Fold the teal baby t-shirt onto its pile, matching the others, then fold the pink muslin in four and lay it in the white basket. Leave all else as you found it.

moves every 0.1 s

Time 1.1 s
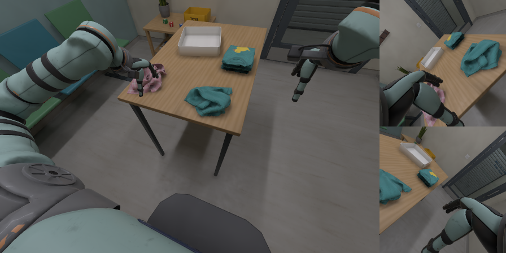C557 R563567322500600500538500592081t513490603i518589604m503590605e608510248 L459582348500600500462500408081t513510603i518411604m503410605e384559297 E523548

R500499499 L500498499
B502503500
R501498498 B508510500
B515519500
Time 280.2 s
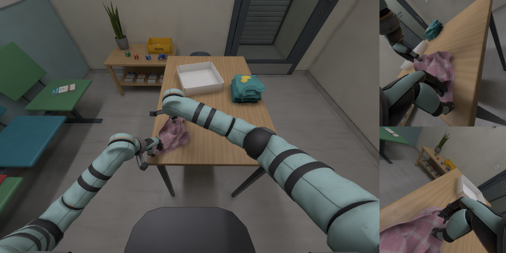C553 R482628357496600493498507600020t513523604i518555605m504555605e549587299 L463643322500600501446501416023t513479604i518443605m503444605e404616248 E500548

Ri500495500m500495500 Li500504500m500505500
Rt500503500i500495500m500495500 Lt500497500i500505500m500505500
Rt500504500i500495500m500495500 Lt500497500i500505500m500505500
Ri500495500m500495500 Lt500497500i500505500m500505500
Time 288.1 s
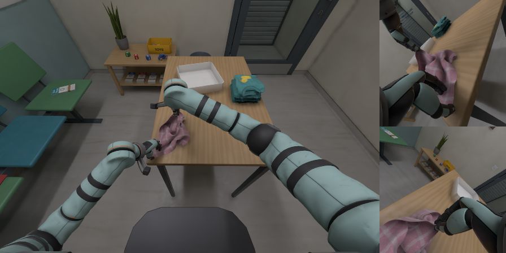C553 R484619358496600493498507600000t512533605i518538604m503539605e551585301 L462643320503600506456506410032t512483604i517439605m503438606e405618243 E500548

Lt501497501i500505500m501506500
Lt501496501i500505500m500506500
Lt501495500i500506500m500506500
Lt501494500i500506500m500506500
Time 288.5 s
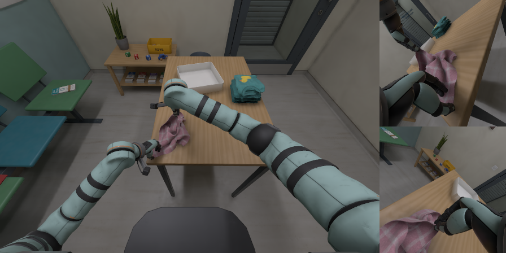C553 R484619358496600493498507600000t512533605i518538604m503539605e551585302 L462642320503600506456507410024t512481605i517444606m503444606e405618243 E500548

Lt500494500i500506500m500506500
Lt500493500i500506500m500506500
Lt500492499i500506499m500506499
Lt501491499i500506499m500506499
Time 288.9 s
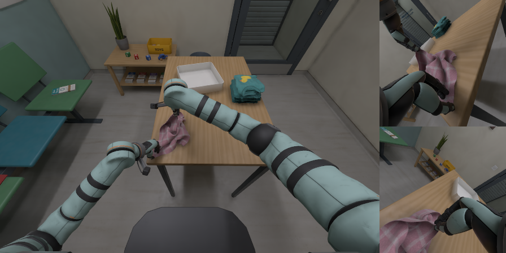C553 R484619358496600493498507600000t512533605i518538604m503539605e551585302 L462642320503600506456506410016t512480605i517451605m503452606e405618243 E500548

Lt501490499i500506500m500506500
L501504501m500505500
Lt501489499i500505500m500505500
Lt501489499i500506499m500506500
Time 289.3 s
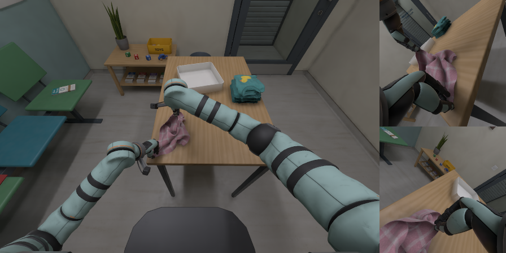C553 R484619358496600493498507600000t512533605i518538604m503539605e551585302 L462642321503600506456506410008t512478606i517457606m503458605e405618243 E500548

Lt501489499
Lt501488499
Lt500488499
Lt500487499
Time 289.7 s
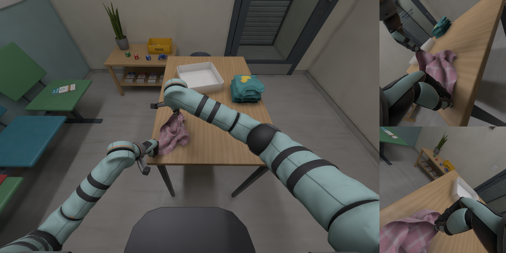C553 R484619358496600493498507600000t512533605i518538604m503539605e551585302 L462642321503600506456507410000t512473606i517462604m503463606e405618243 E500548

Lt501486498
Lt501485495i500502499m500502498
Lt503471489i498512495m501506496
Lt505461480i497520489m501510493
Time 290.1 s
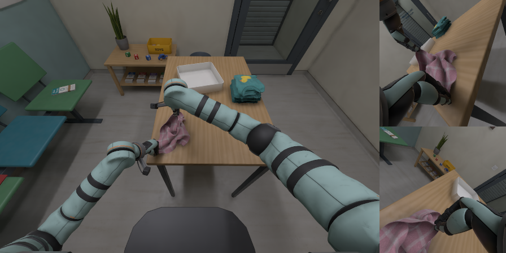C553 R484619358496600493498507600000t512533605i518538604m503539605e551585302 L462642321503600506456507410000t512466606i518460605m503463605e405618243 E500548

Lt506461478i496522487m502511493
hold
hold
Lm502511493
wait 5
